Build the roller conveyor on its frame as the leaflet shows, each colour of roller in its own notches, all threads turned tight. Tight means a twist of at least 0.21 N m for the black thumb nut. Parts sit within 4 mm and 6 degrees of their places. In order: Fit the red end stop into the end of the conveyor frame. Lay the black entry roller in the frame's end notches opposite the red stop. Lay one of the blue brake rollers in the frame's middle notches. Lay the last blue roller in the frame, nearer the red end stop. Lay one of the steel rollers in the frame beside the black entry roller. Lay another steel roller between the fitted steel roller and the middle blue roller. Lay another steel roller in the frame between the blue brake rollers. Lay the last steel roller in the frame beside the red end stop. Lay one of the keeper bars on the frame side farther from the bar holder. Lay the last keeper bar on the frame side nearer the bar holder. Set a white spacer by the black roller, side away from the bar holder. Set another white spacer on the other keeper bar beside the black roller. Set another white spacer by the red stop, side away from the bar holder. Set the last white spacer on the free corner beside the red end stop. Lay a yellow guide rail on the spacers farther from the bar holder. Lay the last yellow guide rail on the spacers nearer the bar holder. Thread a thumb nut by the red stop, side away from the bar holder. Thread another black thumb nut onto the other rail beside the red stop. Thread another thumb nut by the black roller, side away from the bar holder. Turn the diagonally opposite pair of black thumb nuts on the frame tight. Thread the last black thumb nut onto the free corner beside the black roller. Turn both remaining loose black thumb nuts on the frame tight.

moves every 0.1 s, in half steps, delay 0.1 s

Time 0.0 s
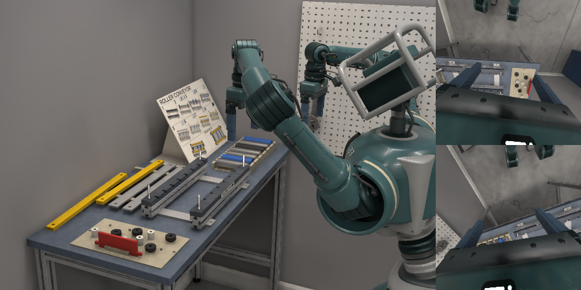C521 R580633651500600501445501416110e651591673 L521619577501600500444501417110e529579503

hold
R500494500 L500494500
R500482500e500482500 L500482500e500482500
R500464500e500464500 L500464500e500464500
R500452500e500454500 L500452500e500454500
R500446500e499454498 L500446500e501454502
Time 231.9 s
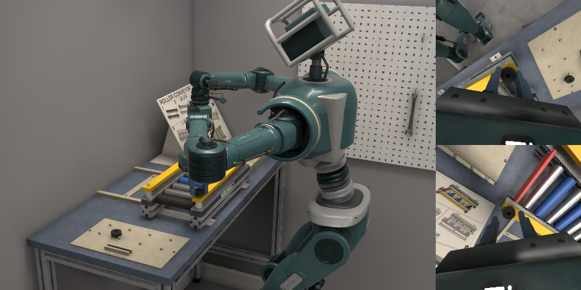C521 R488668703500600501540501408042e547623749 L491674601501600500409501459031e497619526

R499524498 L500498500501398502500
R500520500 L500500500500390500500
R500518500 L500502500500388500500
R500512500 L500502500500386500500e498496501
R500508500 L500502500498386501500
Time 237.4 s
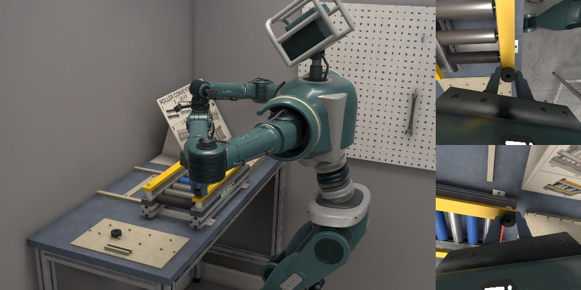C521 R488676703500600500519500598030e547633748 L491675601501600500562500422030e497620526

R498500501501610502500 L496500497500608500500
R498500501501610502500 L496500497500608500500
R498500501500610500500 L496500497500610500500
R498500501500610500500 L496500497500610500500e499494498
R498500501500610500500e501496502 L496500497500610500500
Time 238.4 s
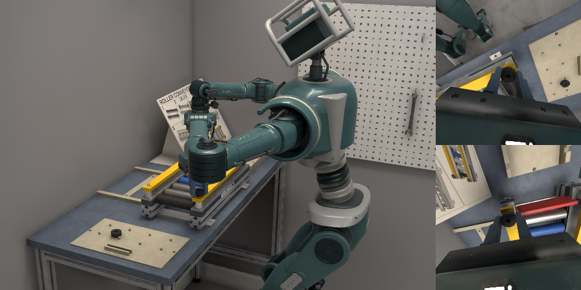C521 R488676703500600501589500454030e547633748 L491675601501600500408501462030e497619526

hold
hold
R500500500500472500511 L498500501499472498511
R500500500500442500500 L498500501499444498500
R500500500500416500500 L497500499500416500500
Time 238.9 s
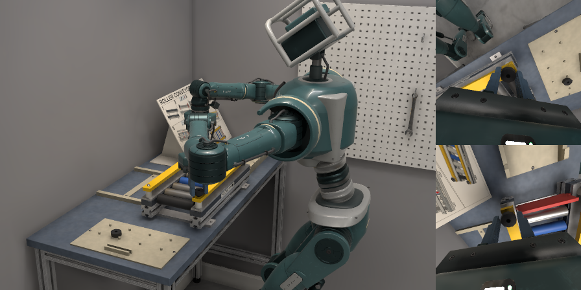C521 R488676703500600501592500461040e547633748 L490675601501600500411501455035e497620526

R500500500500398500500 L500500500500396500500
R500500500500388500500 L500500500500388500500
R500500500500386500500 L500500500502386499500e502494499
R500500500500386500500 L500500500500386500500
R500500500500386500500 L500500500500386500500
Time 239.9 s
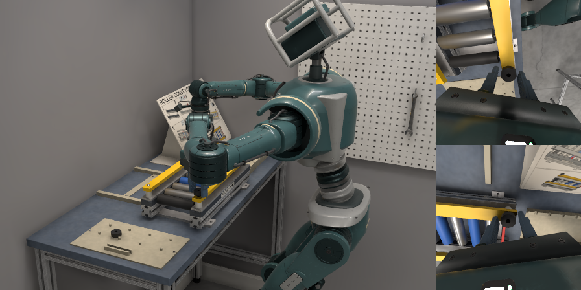C521 R488676703500600501487499599041e547629749 L490675601501600501585500447041e498620526

R500500500500386500500 L500500500500388500500
R500500500500386500500 L500500500500388500500
R500500500500388500500 L500500500500386500500
R500500500500386500500 L500500500500386500500
R500500500500386500500 L500500500500386500500e496494502
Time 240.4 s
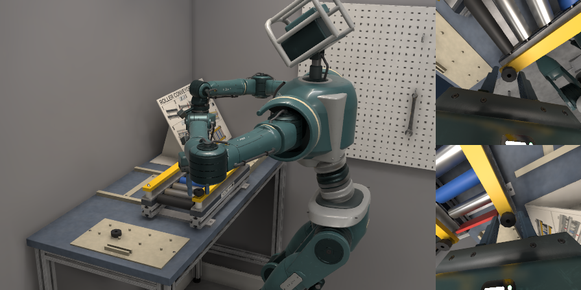C521 R488676703500600501408500539041e547627749 L490675601500600501589499546041e498620526

R500500500500386500500 L500500500500386500500
R500500500500386500500 L500500500500386500500
R500500500500388500500e497488499 L500500500500388500500
R500500500500386500500 L500500500500386500500
R500500500500386500500 L500500500500386500500
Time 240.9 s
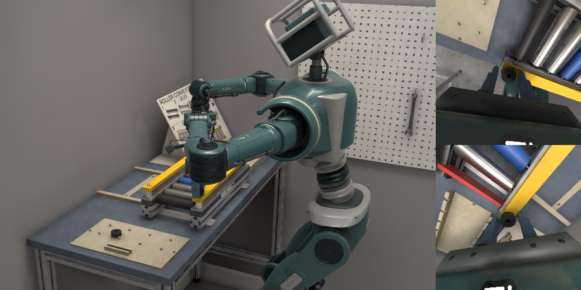C521 R488676703500600501420500440041e547625749 L490675601500600500505500600041e497619526

R500500500500386500500 L500500500499386498500
R500500500500386500500 L500500500499386498500
R500500500502388499500 L500500500500386500500
R500500500502388499500 L500500500500388500500e499494498
R500498500500394500500 L500500500500394500500
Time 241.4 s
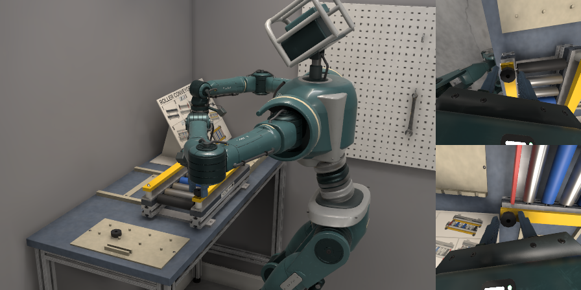C521 R488676703500600501511501401041e547624749 L490675601501600500417501555041e497620526

R500500500500432500500 L500500500500432500500
R500500500500474500500
L500500500500496500500
hold
hold
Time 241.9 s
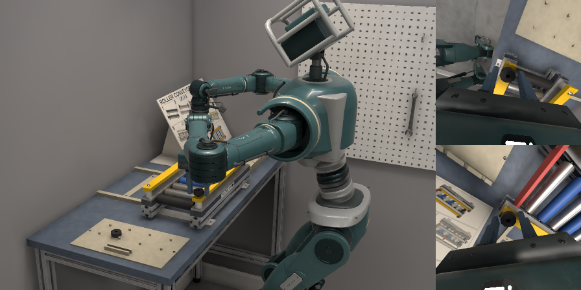C521 R488676703500600501541501409041e547624749 L490675601501600500404501527041e497620526

R500500500500500500460 L500500500500502500460
hold
hold
hold
hold
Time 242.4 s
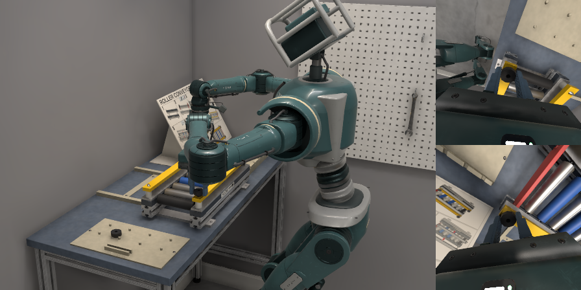C521 R488676703500600501541501409031e547624749 L490675601501600500404501528029e497620526

hold
R500500500500508500500 L498500501500506500500
R500500500500548500500 L498500501500546500500
R500500500500588500500 L498500501500588500500
R500500500500608500500 L498500501500608500500
R500500500500610500500 L500500500500612500500
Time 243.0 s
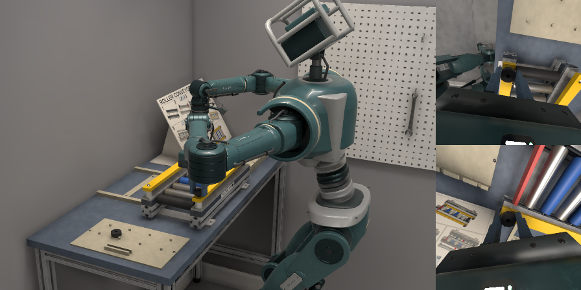C521 R488676703500600501509501400031e547625749 L490675601501600500418501557029e497620526

R500500500498610501500 L500500500501610502500
R500500500498610501500e504504503 L500500500500610500500e502494499
R500500500500610500500 L500500500502610499500
R499500498498610501500 L500500500502610499500
R499500498498610501500 L499500498500610500500
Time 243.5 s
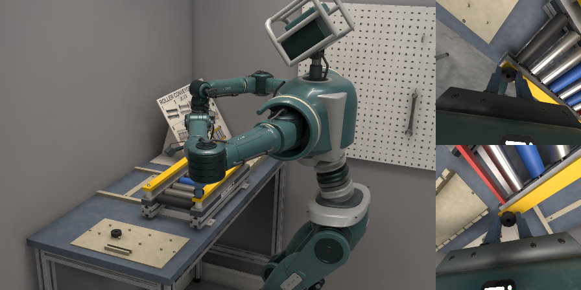C521 R488676703500600501415501448031e547626749 L490675601501600500514500599029e497620526

R499500498498610501500 L499500498500610500500
R499500498499610503500 L499500498502610499500
R499500498499610503500 L499500498502610499500
R499500498499610503500e501504502 L499500498500610500500e504494498
R499500498501610502500 L498500496500610500500
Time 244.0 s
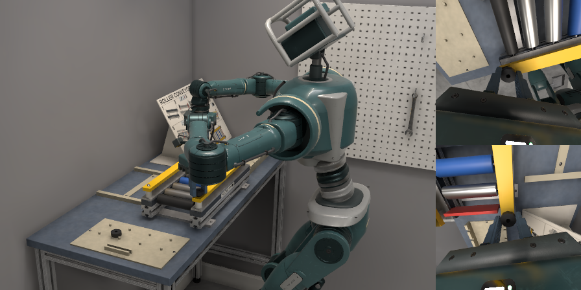C521 R488676703500600501410500544031e547627749 L490675601501600501591499541029e497620526

R497500499501610502500 L498500496500610500500
R497500499501610502500 L498500496500610500500
R497500499501610502500 L498500496500610500500
R497500499501610502500 L498500496500610500500
R497500499501610502500 L498500496500610500500
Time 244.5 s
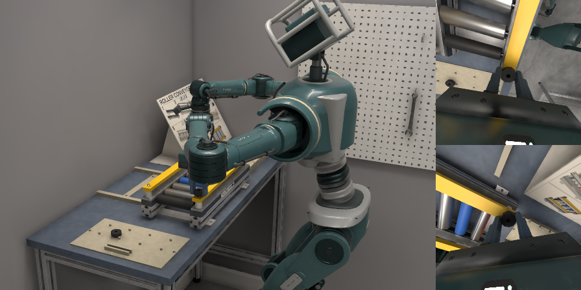C521 R488676703500600500479500598031e547629749 L491675601501600501588499453029e497620526

R498500501501610502500 L496500497500610500500e499494498
R498500501501610502500 L496500497502610499500
R498500501503610501500 L496500497502610499500
R498500501503610501500 L496500497503610501500
R498500501503610501500 L496500497503610501500
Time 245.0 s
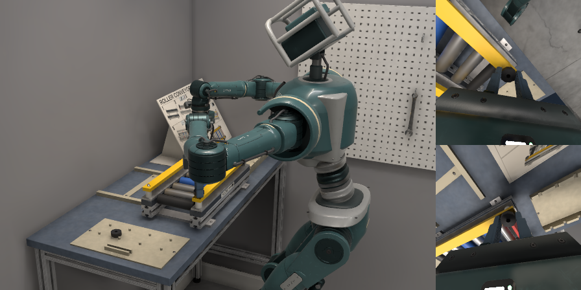C521 R488676703500600500572500570031e547631748 L491675601502600500507500400029e497620526

R498500501500610500500 L497500499502610499500
R498500501500610500500 L497500499502610499500
R498500501500610500500 L497500499502610499500e501494497
R498500501500604500500 L497500499502602499500
R499500503500566500500 L497500499502564499500
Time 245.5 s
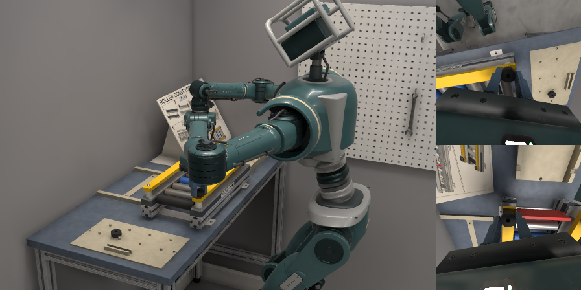C521 R488676703500600501595500468031e547633747 L491675601501600500414501449029e497619526

L497500499502524499500
R499500503500504500500
hold
hold
R500500500 L500500500500500500500
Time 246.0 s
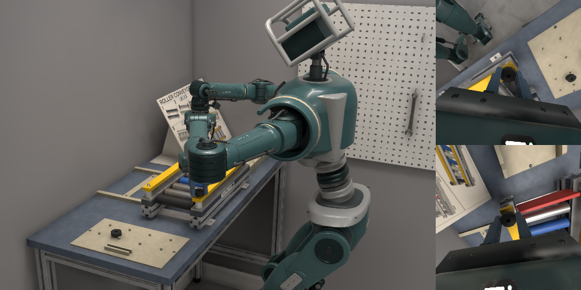C521 R488676703500600501586500449031e547634747 L491675601501600500406501467029e497620526

hold
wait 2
R500500500500474500510 L498500501500472500512
R499500503500444500500 L497500499500442500500
R499500503500416500500 L499500498500416500500
R500500500500396500500 L500500500500398500500
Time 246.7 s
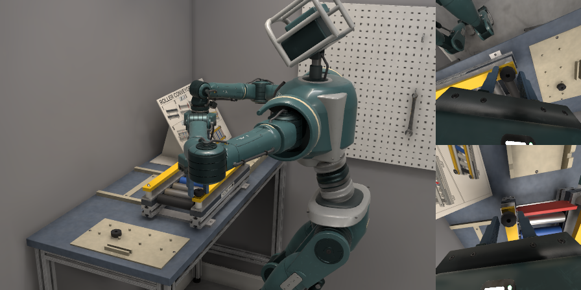C521 R488676703500600501599500483041e547633748 L490675601501600500424501435041e497620526

R502500499500388500500 L500500500500388500500
R500500500500386500500 L500500500500386500500
R500500500500386500500 L500500500500386500500e499494498
R500500500500386500500 L500500500500386500500
R500500500500386500500 L500498500500386500500
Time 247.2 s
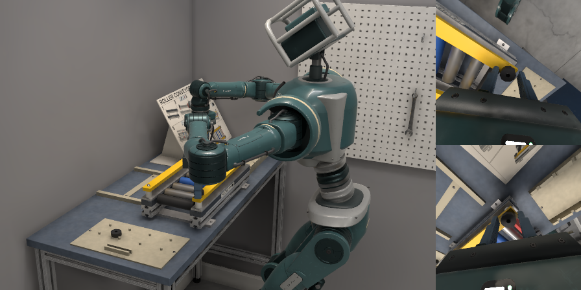C521 R488676703500600501565500576041e548631748 L490675601501600500517500401041e497620526

R499500498500388500500 L500500500500388500500
R500500500500386500500 L500500500500386500500
R500500500500386500500 L500500500498386501500
R500500500500386500500 L500500500498386501500
R500500500500388500500 L500500500501388502500e500494500
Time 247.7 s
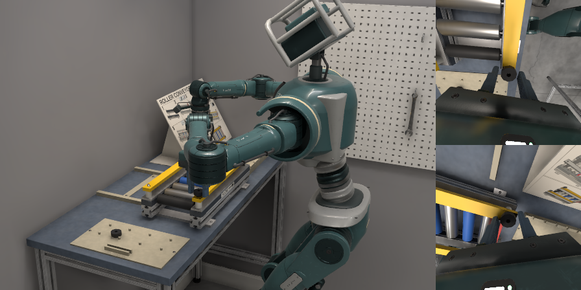C521 R488676703500600501467500594041e547629749 L490675601501600500593499464041e497620526

R500500500500386500500 L500500500501386502500
R502500499500386500500 L500500500500386500500
R500500500500386500500 L500500500500386500500
R500500500500386500500 L500500500500386500500
R500500500500386500500 L500500500500386500500
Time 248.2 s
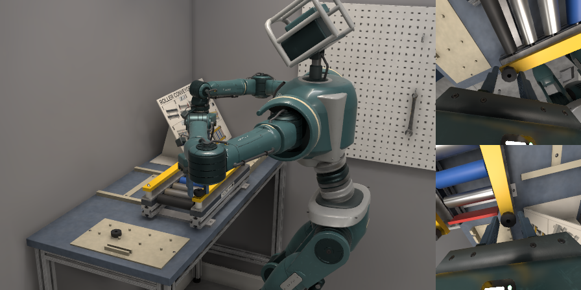C521 R488676703500600501404500529041e547628749 L490675601501600500584500554041e497620526

R500500500500386500500 L500500500498386501500
R500500500500388500500 L500500500498386501500e496496502
R500500500500386500500 L500500500500386500500
R500500500502386499500 L500500500500388500500
R500500500502386499500 L500500500500386500500
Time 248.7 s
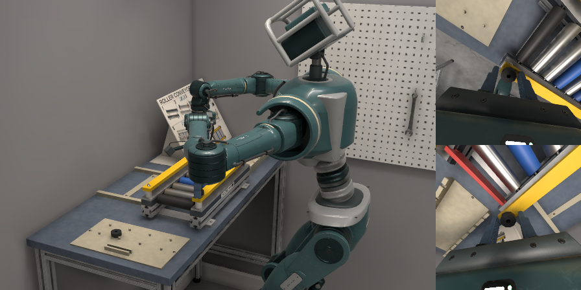C521 R488676703500600501434501425041e547626749 L490675601501600500485501599041e497620526

R500500500499388498500 L500500500500386500500
R500500500499388498500 L500500500500386500500
R500500500500386500500e501498502 L500500500498388501500e498494501
R500500500500394500500e501490502 L500500500498396501500
R500500500500432500500 L501500502500432500500
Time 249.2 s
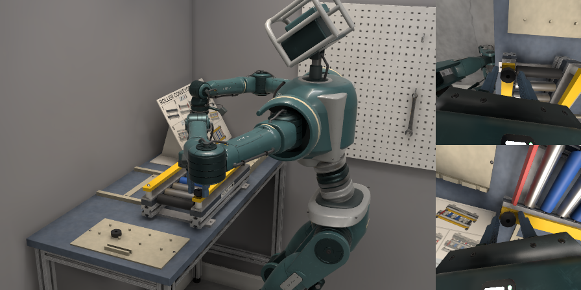C521 R488676703500600501521501402041e547625749 L490675601501600500412501547041e497620526

hold
L500500500500496500500
R500500500500500500500
L500500500
R500500500500500500460 L500500500500500500460
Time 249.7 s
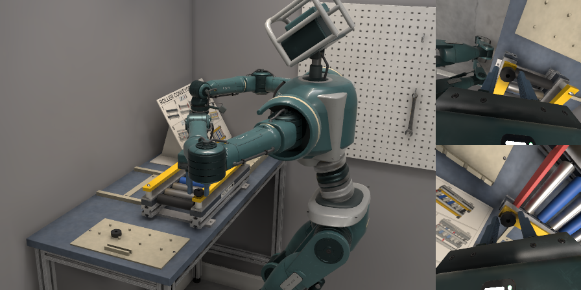C521 R488676703500600501540501409041e547624749 L490675601501600500404501528041e497619526

hold
hold
hold
R500500500500508500500 L497500499500508500500
R500500500500546500500 L497500499500546500500
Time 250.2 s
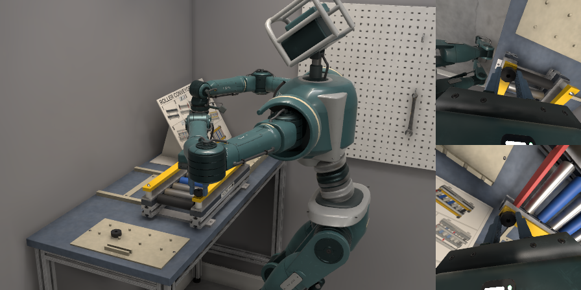C521 R488676703500600501538501408031e547624749 L490675601502600500405502530029e497619526

R500500500500588500500 L497500499500588500500
R500500500500608500500 L497500499502608499500
R500500500500610500500 L499500498502612499500
R500500500500610500500 L499500498502612499500
R500500500500610500500 L499500498500612500500
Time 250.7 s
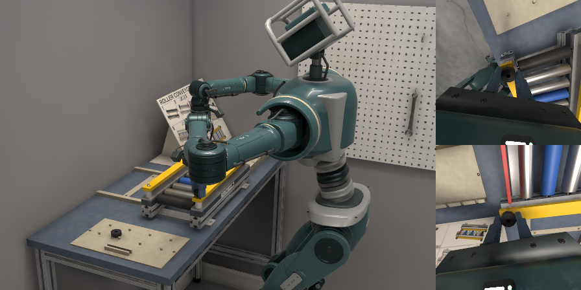C521 R488676703500600501451501413031e547625749 L490675601502600500465501594029e497620526

R500500500500610500500 L499500498501612502500
R500500500501610502500 L499500498501612502500
R500500500501610502500 L499500498502612499500
R500500500500610500500 L499500498502610499500e501492497
R499500498501610502500 L499500498502610499500
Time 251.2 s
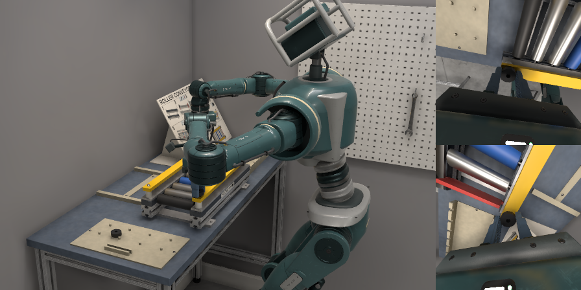C521 R488676703501600501401501485031e547626749 L490675601502600500552499585029e497621526

R499500498501610502500 L499500498502612499500
R499500498501610502500 L499500498502612499500
R499500498501610502500 L498500496502612499500
R499500498501610502500 L498500496502610499500
R497500499501610502500 L498500496502610499500
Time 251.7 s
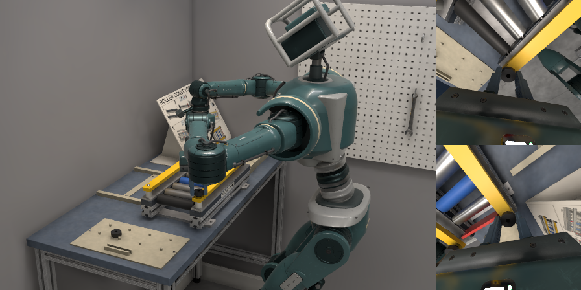C521 R488676703500600500443500582031e547629749 L491675601501600500600499492029e497620526

R497500499501610502500 L498500496502612499500
R497500499501610502500 L498500496502612499500e502494499
R498500501503610501500e500500500 L498500496500612500500
R498500501503610501500 L496500497500612500500
R498500501503610501500 L496500497499610498500
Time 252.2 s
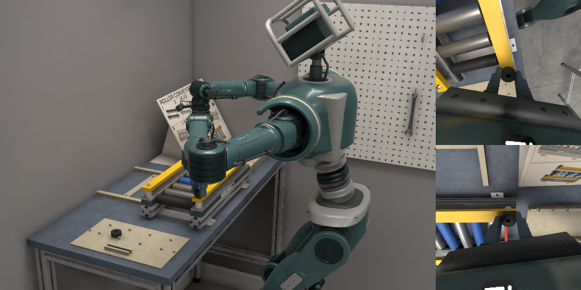C521 R488676703500600500529500596031e547630748 L491675601501600500554499416029e497620526

R498500501503610501500 L496500497499610498500
R498500501502610499500 L496500497501610497500
R498500501502610499500 L496500497500612500500
R498500501502610499500 L496500497500612500500
R498500501502610499500 L497500499500612500500e499496498
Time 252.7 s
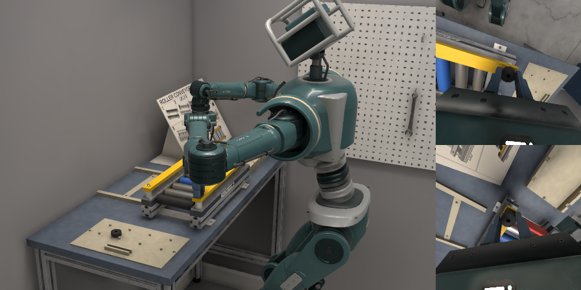C521 R488676703500600501599500517031e547632748 L491675601502600500449501414029e497621526

R499500503502610499500 L497500499502612499500
R499500503500602500500 L497500499502604499500
R499500503500566500500 L497500499502566499500
hold
hold
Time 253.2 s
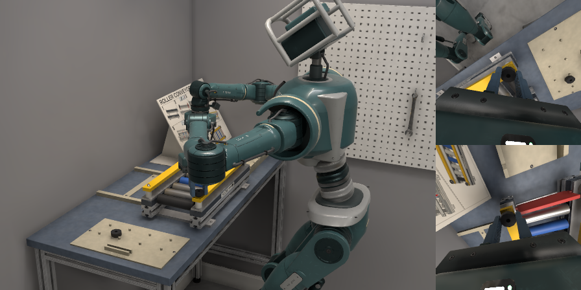C521 R488676703500600501587500450031e547634747 L491675601501600499406501466029e497620526

hold
L500500500500500500500
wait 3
R499500503502474499510 L497500499502474499512
R499500503502444499500 L497500499502446499500
R500500500500416500500 L500500500500418500500
R502500499500396500500 L500500500498398501500
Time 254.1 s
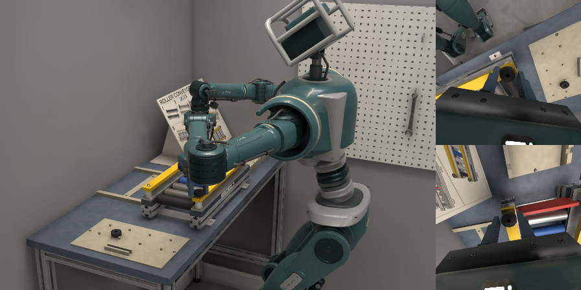C521 R488676703500600501597500474041e547633747 L490675601501600500418501443041e497620526

R500500500500388500500 L500500500499388503500
R500500500500388500500 L500500500501386502500
R500500500500386500500 L500500500500386500500
R500500500502386499500 L500500500500386500500e498492501
R500500500502386499500 L500500500498388501500
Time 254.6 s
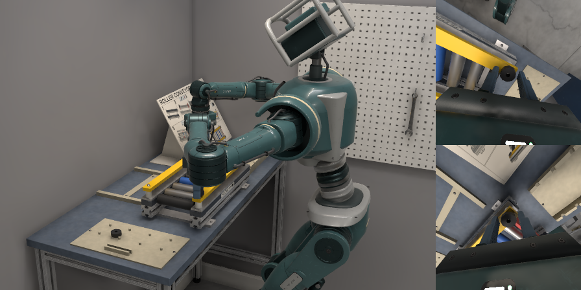C521 R488676703499600501572500569041e547631748 L490675601501600500506500400041e497621526

R500500500500386500500 L500500500499386503500
R500500500500386500500 L500500500501386502500
R500500500500386500500 L500500500501386502500
R500500500500386500500 L500500500500386500500
R500500500500386500500 L500500500498386501500
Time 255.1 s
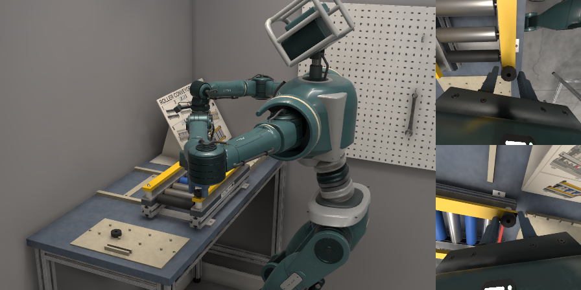C521 R488676703499600501487499599041e548629749 L490675601500600500584499446041e497621526

R500500500500388500500 L500500500498388501500
R500500500502388499500 L500500500499386503500e498496501
R500500500502386499500 L500500500501386502500
R500500500499386498500 L500500500501386502500
R500500500499386498500 L500500500500388500500
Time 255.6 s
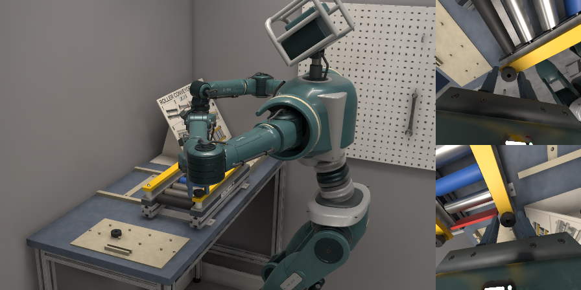C521 R488676703500600501404499529041e548627749 L490675601501600499584500554041e497621526

R500500500500386500500 L500500500498386501500
R500500500500386500500 L500500500498386501500
R500500500500386500500 L500500500498386501500e497494499
R500500500500386500500e497490499 L500500500501386502500
R500500500500386500500 L500500500501386502500
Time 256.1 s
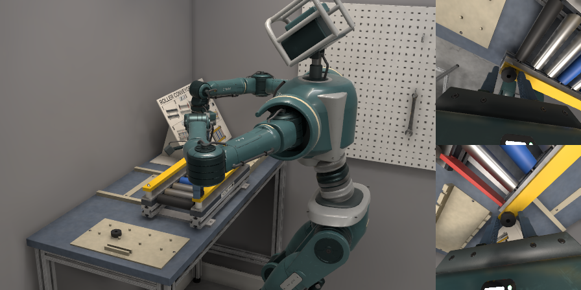C521 R488677703500600500427500432041e547626749 L490675601501600499495501600041e497620526

R500498500500388500500 L502500499500388500500
R500500500500388500500 L500500500498386501500
R500500500500386500500 L500500500498386501500
R500500500502394499500 L500500500500394500500
R500500500502432499500 L500500500500432500500
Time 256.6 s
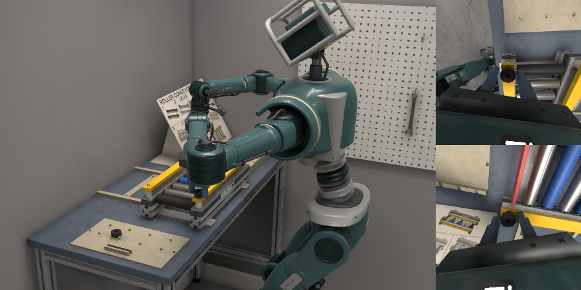C521 R488676703500600500512500401041e547624749 L490675601502600499417502555041e497621526

R500500500500474500500
hold
L500500500500500500500
hold
R500500500500500500460 L500500500500500500460
hold
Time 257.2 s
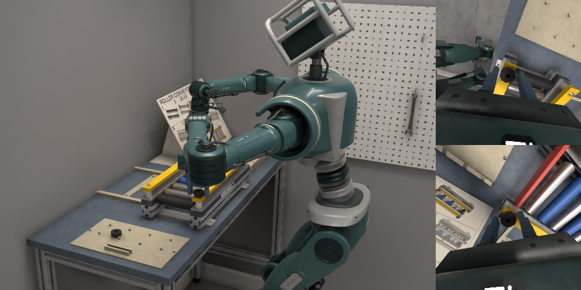C521 R488676703500600501541501409041e547624749 L490675601502600500404502528041e497621526

hold
hold
R500500500500508500500 L498500501500508500500
R500500500500546500500 L498500501500546500500
R500500500500586500500 L498500501502588499500
